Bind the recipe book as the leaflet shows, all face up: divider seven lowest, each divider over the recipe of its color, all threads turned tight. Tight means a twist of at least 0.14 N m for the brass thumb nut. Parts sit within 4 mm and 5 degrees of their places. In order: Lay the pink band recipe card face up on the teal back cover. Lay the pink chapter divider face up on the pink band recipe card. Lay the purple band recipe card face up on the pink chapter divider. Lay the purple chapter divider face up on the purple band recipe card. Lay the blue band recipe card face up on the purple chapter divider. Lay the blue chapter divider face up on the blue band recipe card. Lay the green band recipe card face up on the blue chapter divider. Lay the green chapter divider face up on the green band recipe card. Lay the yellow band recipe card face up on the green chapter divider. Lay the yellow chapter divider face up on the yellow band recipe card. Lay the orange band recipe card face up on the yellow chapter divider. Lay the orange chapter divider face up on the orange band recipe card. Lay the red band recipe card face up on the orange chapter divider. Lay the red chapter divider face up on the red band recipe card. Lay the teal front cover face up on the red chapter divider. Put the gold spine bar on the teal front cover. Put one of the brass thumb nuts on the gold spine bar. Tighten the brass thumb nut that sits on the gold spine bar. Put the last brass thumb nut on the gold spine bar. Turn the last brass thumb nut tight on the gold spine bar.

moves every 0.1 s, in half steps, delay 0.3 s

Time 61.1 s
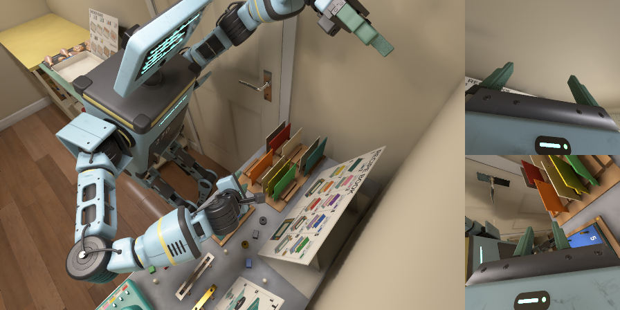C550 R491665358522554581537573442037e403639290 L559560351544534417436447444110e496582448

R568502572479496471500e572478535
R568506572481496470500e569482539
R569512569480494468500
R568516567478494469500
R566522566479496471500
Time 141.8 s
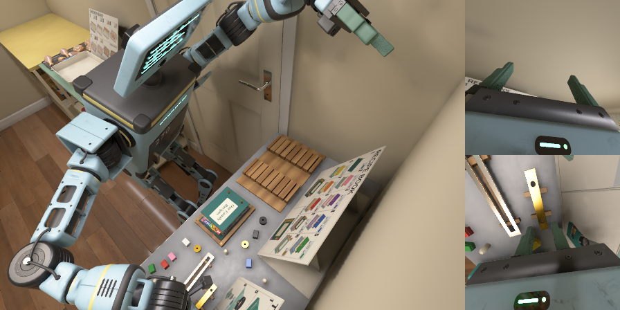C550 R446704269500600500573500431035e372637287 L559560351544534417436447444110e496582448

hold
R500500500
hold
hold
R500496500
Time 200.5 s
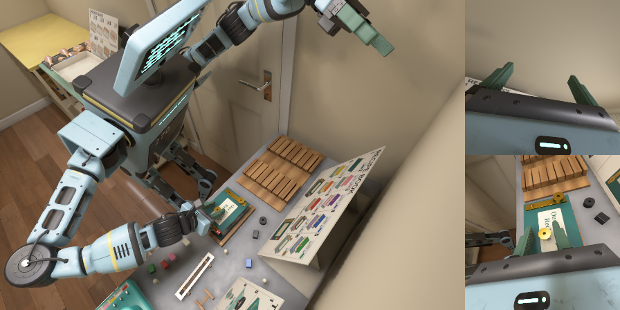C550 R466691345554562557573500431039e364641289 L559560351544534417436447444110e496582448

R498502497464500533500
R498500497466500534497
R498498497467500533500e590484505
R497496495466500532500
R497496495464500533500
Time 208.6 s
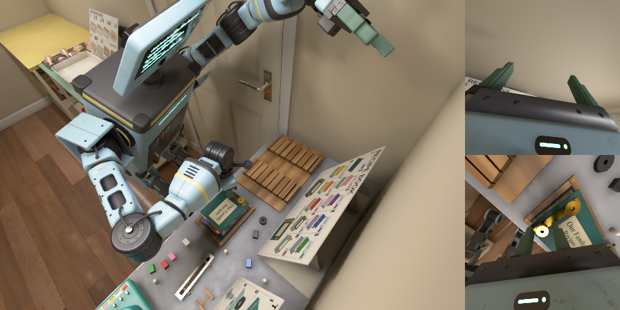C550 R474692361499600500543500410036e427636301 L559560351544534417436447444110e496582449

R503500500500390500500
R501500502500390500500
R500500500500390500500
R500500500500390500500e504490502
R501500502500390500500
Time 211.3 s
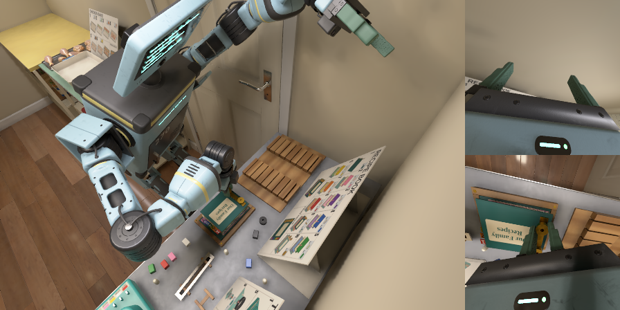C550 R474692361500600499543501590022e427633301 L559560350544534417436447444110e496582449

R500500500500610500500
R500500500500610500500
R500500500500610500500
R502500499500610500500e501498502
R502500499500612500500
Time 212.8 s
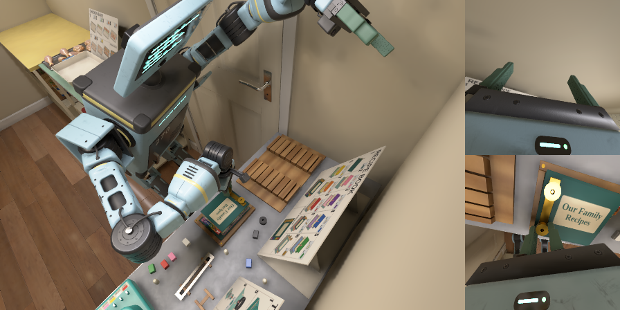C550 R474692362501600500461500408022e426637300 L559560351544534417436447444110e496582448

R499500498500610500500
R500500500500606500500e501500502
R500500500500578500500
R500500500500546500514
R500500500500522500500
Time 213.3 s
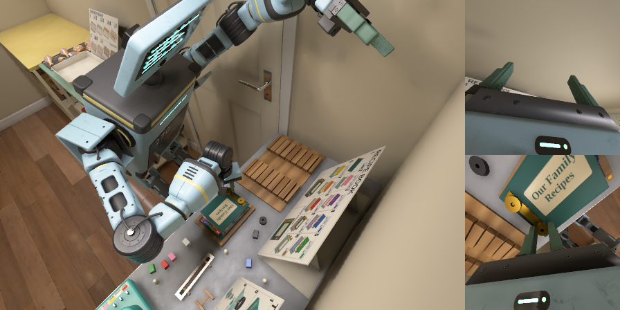C550 R474692362501600500401501487022e427639301 L559560351544534417436447444110e496582448

hold
hold
R500500500500492500500
R500500500500454500500
R499500498500412500500
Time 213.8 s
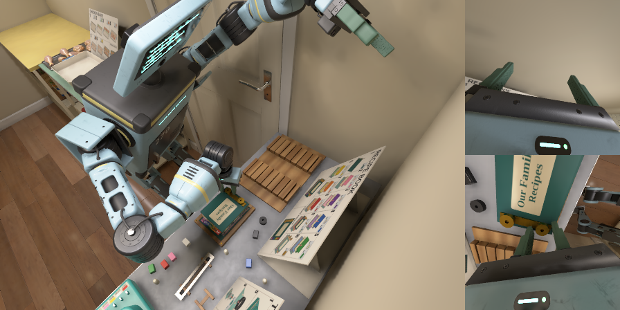C550 R474692362501600500404501528036e427638301 L559560351544534417436447444110e496582449

R499500498500394500500
R500500500500390500500e498492497
R500500500500390500500
R500500500500390500500
R499500498500390500500e499492498
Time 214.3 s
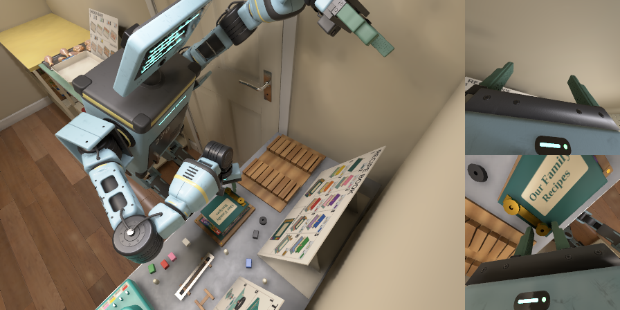C550 R474692361501600500403501474036e426638301 L559560351544534417436447444110e496582449

R499500498500390500500
R502500499500390500500
R502500499500390500500
R502500499500390500500e499494498
R500500500500390500500
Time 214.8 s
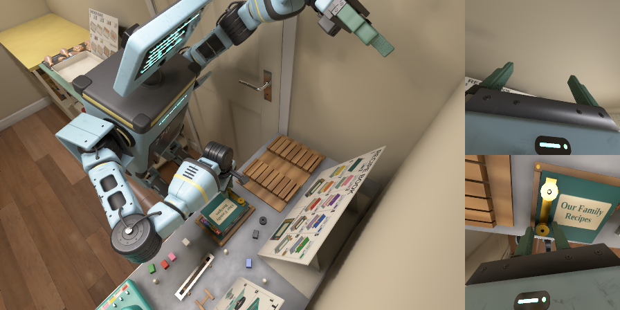C550 R474692361500600500473500404036e426636300 L559560351544534417436447444110e496582449

R500500500500390500500
R500500500501390502500e503492500
R502500499501390502500
R501498502500390500500
R501498502502390499500
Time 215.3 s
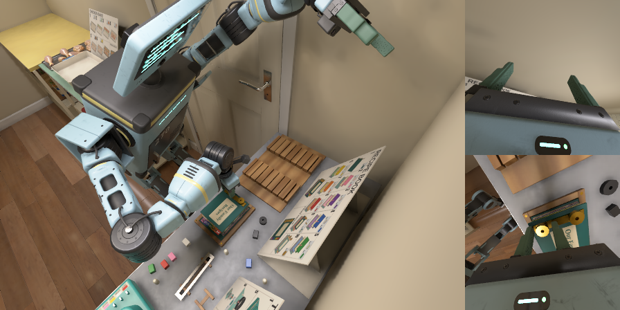C550 R474692361500600500569500427036e427636301 L559560351544534417436447444110e496582449

R501500502502390499500e501492502
R500502500500390500500
R500500500500390500500
R501500502500390500500
R501500502500390500500
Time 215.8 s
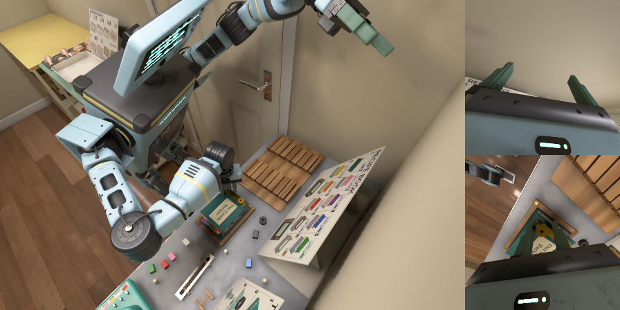C550 R474692361500600500598500522036e427634301 L559560351544534417436447444110e496582449

R498500501500390500500e504492502
R498500501500390500500
R500500500500390500500
R500498500500396500500
R500500500500422500500
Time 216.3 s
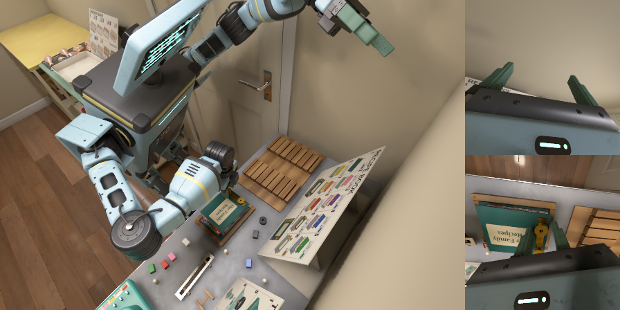C550 R474692362500600499531501595036e428633301 L559560351544534417436447444110e496582448

R500500500500452500464e501492502
R500500500500478500500
hold
hold
hold
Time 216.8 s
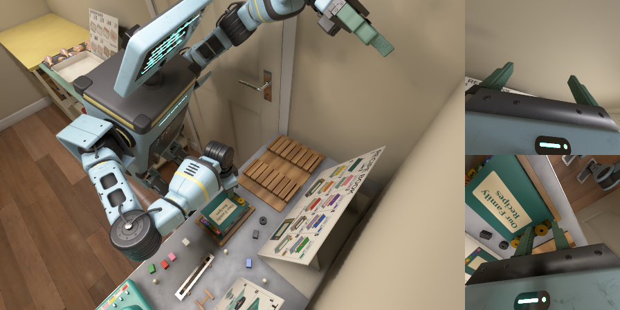C550 R474692362500600499454501589030e427632301 L559560351544534417436447444110e496582448

hold
R500502500500546500500
R500502500500592500500
R500502500500610500500
R500502500500610500500e500502500
R500502500500610500500
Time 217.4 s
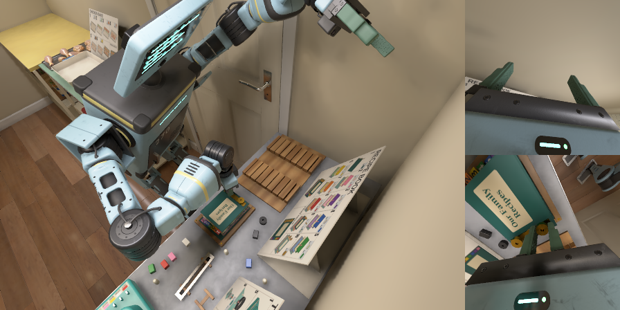C550 R474692361500600499463501593022e427632301 L559560351544534417436447444110e496582448

R501502502500612500500
R501502502500612500500
R500502500500610500500e501498502
R500502500500610500500
R500502500500610500500
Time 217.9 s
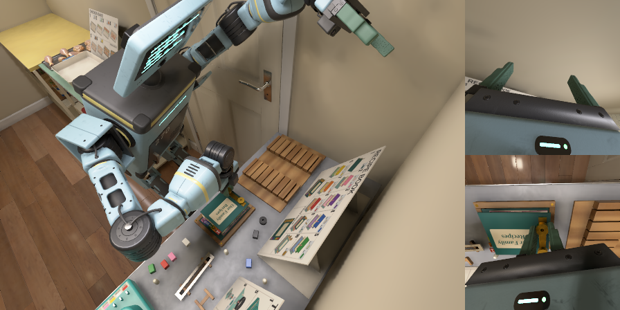C550 R474692361500600499561501580022e427634301 L559560351544534417436447444110e496582448

R501502502500610500500
R501502502500610500500
R501502502500610500500e500502500
R502502499500610500500
R502502499500612500500
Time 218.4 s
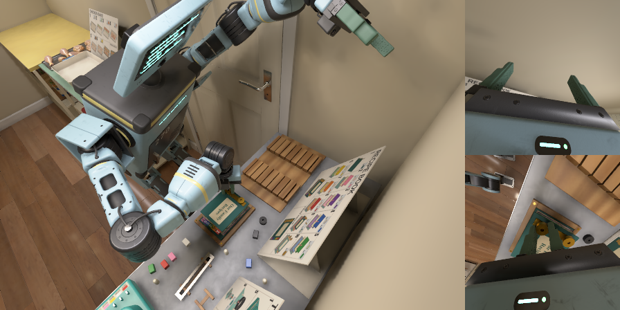C550 R474692361500600500599500489022e427634301 L559560351544534417436447444110e496582448

R502502499500612500500
R502502499500610500500e501500502
R502502499500610500500
R502502499500612500500
R502502499500612500500
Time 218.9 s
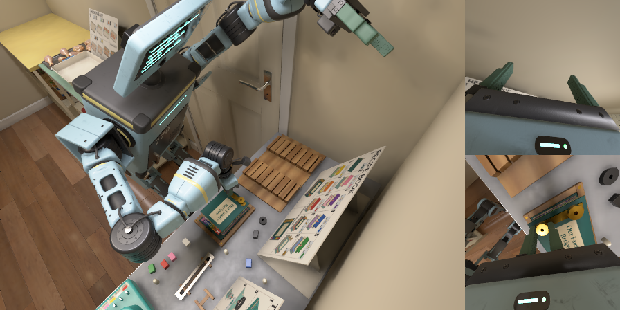C550 R474692361500600500541500409022e426636300 L559560351544534417436447444110e496582448

R502502499500610500500
R500502497500610500500e501500502
R500502497500610500500
R500502497500610500500
R500502497500610500500
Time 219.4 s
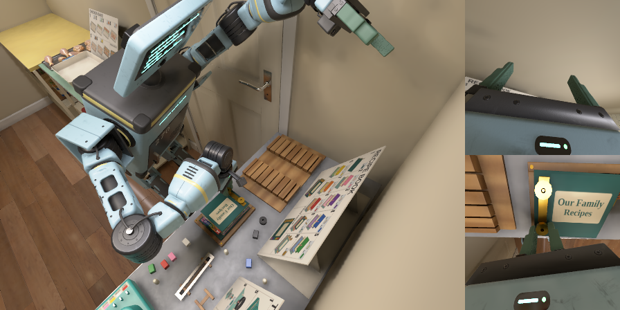C550 R474692362501600500443501418022e426637300 L559560351544534417436447444110e496582448

R500502497500606500500
R500502497500578500500e501500502
R499502498500548500514
R499502498500522500500
hold
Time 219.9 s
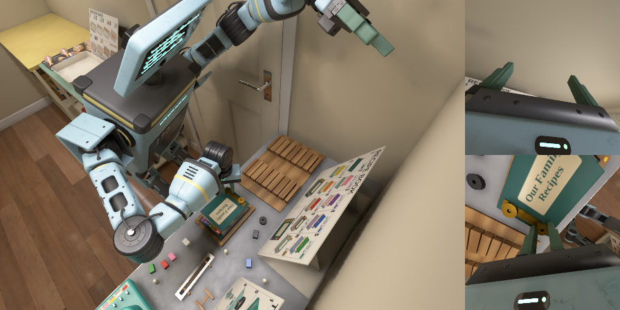C550 R474692362501600500400501506022e427639301 L559560351544534417436447444110e496582448

hold
R500498500500492500500
R500498500500454500500
R499500498500414500500
R499500498500394500500
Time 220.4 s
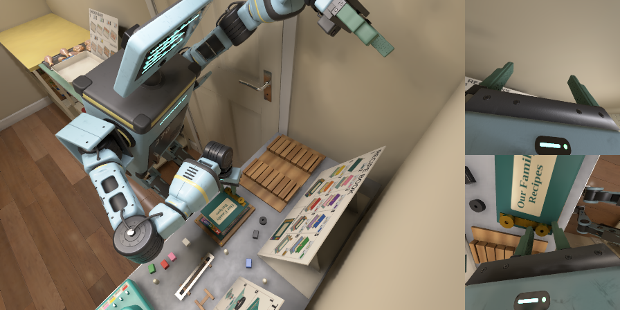C550 R474692362501600500404501527036e427639301 L559560351544534417436447444110e496582448

R500500500500390500500e500490500
R502500499500390500500
R502500499500390500500
R499502498500390500500
R499500498500390500500e499494498
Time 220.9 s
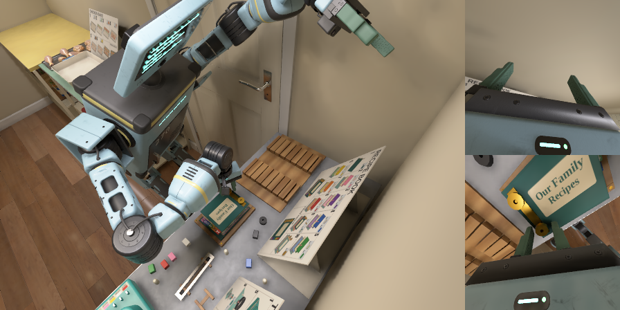C550 R474692361501600500411501455036e426638300 L559560351544534417436447444110e496582448

R500500500500390500500
R502500499500390500500
R502500499500390500500e503490500
R502500499500390500500
R500500500502390499500
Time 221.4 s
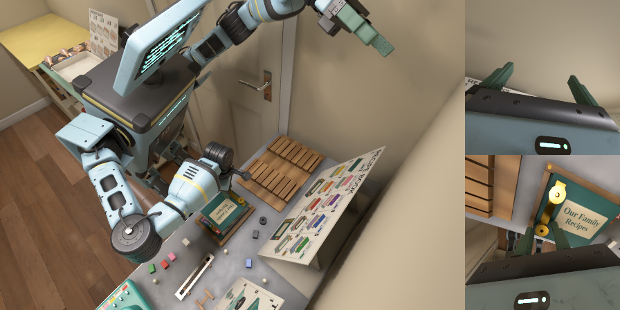C550 R474692361500600500493500400036e426636300 L559560351544534417436447444110e496582449

R500500500502390499500
R500500500500390500500
R501500502500390500500e504490502
R501500502500390500500
R501498502500390500500
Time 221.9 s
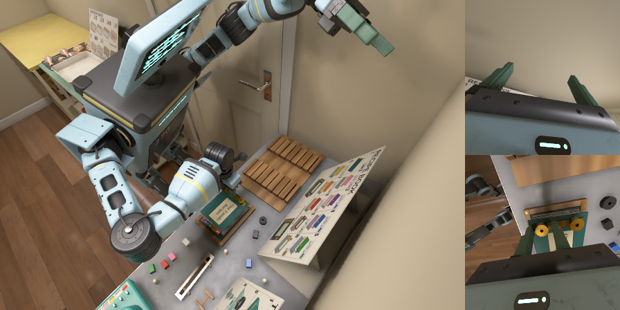C550 R474692361500600500582500443036e426635300 L559560351544534417436447444110e496582448

R500500500500390500500
R500500500500390500500
R500500500500390500500e500492500
R501500502500390500500
R501500502500390500500
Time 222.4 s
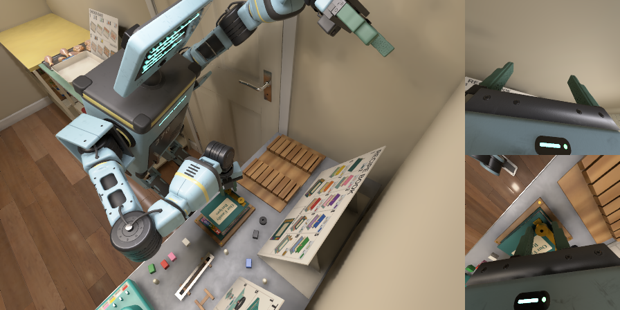C550 R474692361500600500591500542036e427634301 L559560351544534417436447444110e496582448

R498502501500390500500
R498500501500390500500e500494500
R498500501500394500500
R500500500500422500500
R500500500500454500464
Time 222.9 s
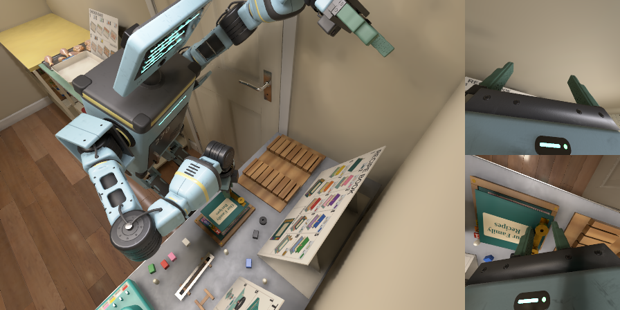C550 R474692361500600499511500599036e427633301 L559560351544534417436447444110e496582449

R500500500500480500500
hold
hold
R500500500500500500500
hold
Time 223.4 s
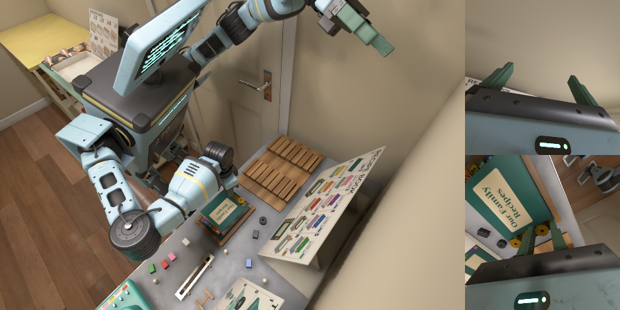C550 R474692362501600500452501588023e427633301 L559560351544534417436447444110e496582449

hold
R500500500500546500500
R500500500500592500500e500498500
R500500500500608500500
R500500500500610500500
R500500500500610500500
R500500500500610500500e504498502
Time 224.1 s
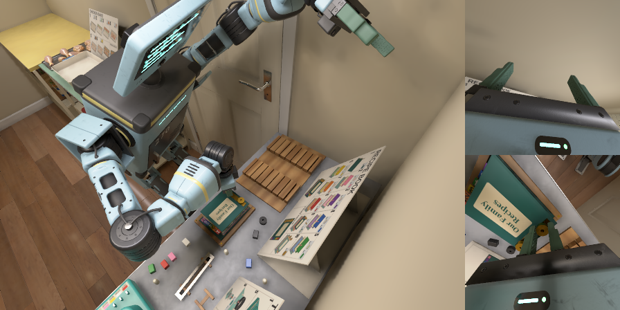C550 R474692361501600499483501599022e427633301 L559560351544534417436447444110e496582449

R502500499500610500500
R502500499500610500500
R502500499500610500500
R500500500500612500500
R500500500500612500500e497502500
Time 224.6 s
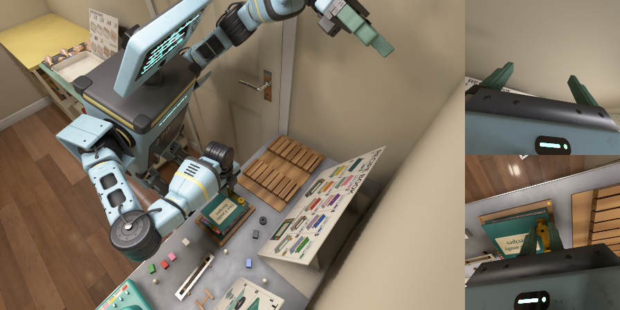C550 R474692361500600500576500565022e427633301 L559560351544534417436447444110e496583448

R500500500500610500500
R500500500500610500500
R500500500500610500500e499502498
R500500500500610500500
R499500498500610500500
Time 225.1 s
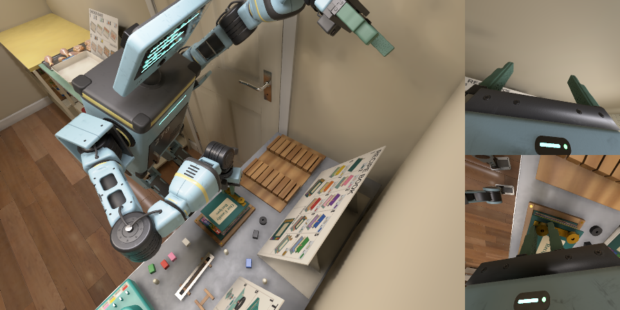C550 R474692361500600500595500468022e427635301 L559559351544534417436447444110e496582449

R499500498500610500500e496504498
R500500500500610500500
R500500500500610500500
R500500500500610500500e499504498
R500500500500610500500
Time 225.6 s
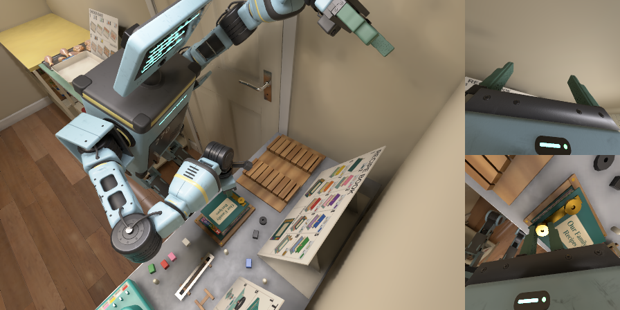C550 R474692361500600500521500402022e426636300 L559560351544534417436447444110e496582449

R500500500500610500500
R498500501500610500500e500502500
R498500501500610500500
R498500501500610500500
R500500500500606500500
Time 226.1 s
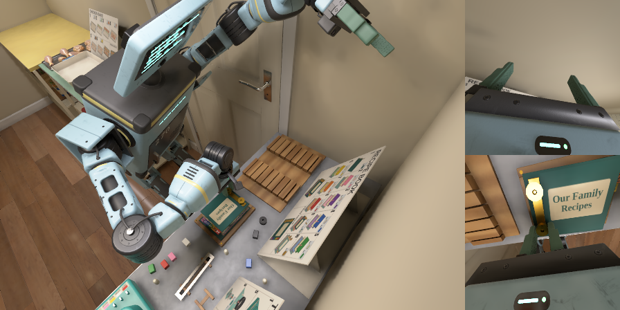C550 R474693361501600500427501432022e426638301 L559560351544534417436447444110e496582448

R500500500500578500500e501500502
R500500500500546500514
R500500500500522500500
hold
hold
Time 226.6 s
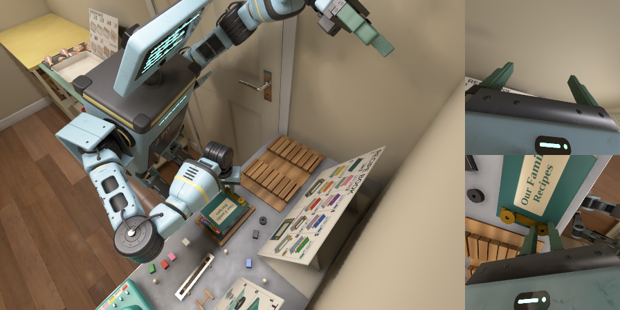C550 R474693362501600500402501518022e427639301 L559560351544534417436447444110e496582448

R500500500500492500500
R500500500500454500500
R500500500500412500500
R499500498500394500500
R499500498500390500500e499490498
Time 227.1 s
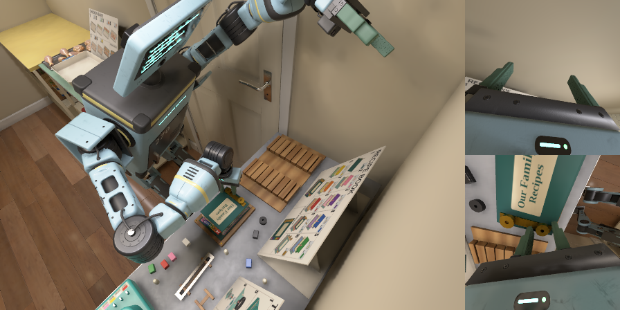C550 R474693362501600500403501526036e426639301 L559560351544534417436447444110e496582449

R500500500500390500500
R500500500500390500500
R500500500500390500500
R499500498500390500500e498492497
R499500498500390500500
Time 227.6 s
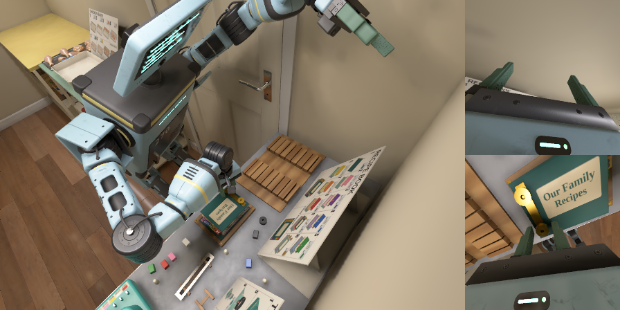C550 R474693361501600500422500437036e426637301 L559560351544534417436447444110e496582449

R502500499500390500500
R502500499500390500500e499494498
R502500499500390500500
R500500500500390500500
R501500502501390502500
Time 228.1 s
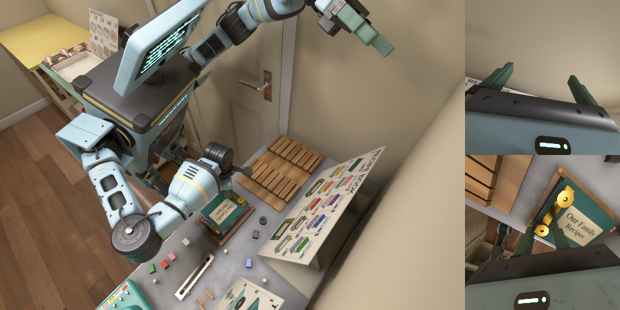C550 R474693361500600500514500401036e426636300 L559560351544534417436447444110e496582449

R501500502501390502500e503490500
R501500502502390499500
R500500500502390499500
R500500500500390500500
R500500500500390500500
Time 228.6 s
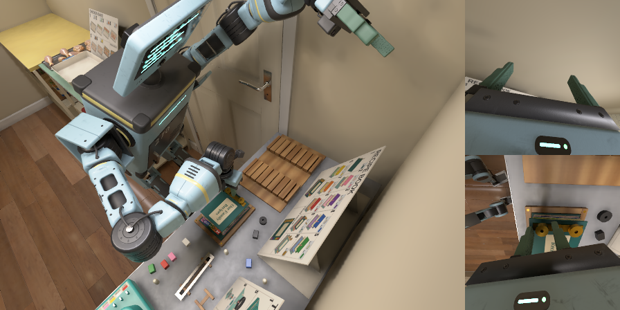C550 R474693361499600500592501461036e427635301 L559560351544534417436447444110e496582449

R501500502500390500500e504490502
R501500502500390500500
R500498500500390500500
R500500500500390500500
R500500500500390500500
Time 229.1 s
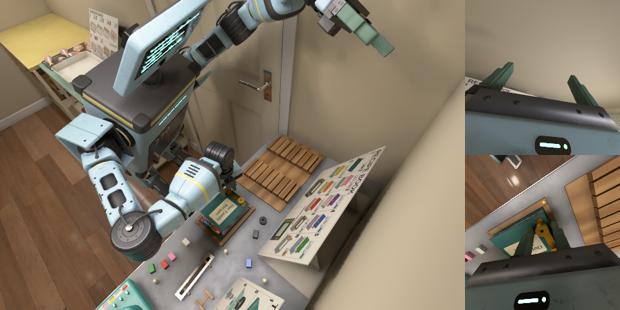C550 R474693361500600500580500559036e427634301 L559560351544534417436447444110e496582449

R500500503500390500500e504492502
R498500501500396500500
R498500501500422500500
R500500500500454500464
R500500500500478500500
